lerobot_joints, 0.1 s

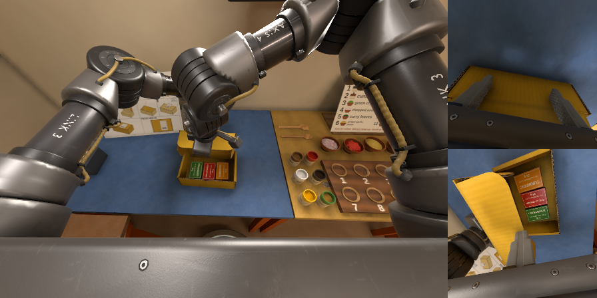R joints 116 -8 -102 115 -69 -3 130, 421 65 223, 32 13 -94, -95 13 -30, 0. L joints 95 1 -124 71 -61 32 -23, 529 68 61, -28 -6 -96, -5 -100 8, 100. Torso joints 739. Base. Head 0 54. Camera 123 0 625, 58 0 -81, 0 -100 0
{"right_j1.pos": 115.7, "right_j2.pos": -8.2, "right_j3.pos": -102.0, "right_j4.pos": 115.4, "right_j5.pos": -68.8, "right_j6.pos": -3.4, "right_j7.pos": 130.4, "right_grip.pos": 0, "left_j1.pos": 95.0, "left_j2.pos": 1.4, "left_j3.pos": -123.7, "left_j4.pos": 70.5, "left_j5.pos": -61.4, "left_j6.pos": 32.2, "left_j7.pos": -22.6, "left_grip.pos": 90, "t1.pos": 739.5, "forward.pos": 0.0, "left.pos": 0.0, "turn_left.pos": 0.0, "pan.pos": 0.1, "tilt.pos": 54.5}

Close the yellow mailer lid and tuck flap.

{"right_j1.pos": 115.6, "right_j2.pos": -8.2, "right_j3.pos": -102.1, "right_j4.pos": 115.3, "right_j5.pos": -68.7, "right_j6.pos": -3.5, "right_j7.pos": 130.3, "right_grip.pos": 0, "left_j1.pos": 94.9, "left_j2.pos": 1.0, "left_j3.pos": -123.7, "left_j4.pos": 70.1, "left_j5.pos": -61.4, "left_j6.pos": 32.4, "left_j7.pos": -22.6, "left_grip.pos": 90, "t1.pos": 739.4, "forward.pos": 0.0, "left.pos": 0.0, "turn_left.pos": 0.0, "pan.pos": 0.1, "tilt.pos": 54.5}
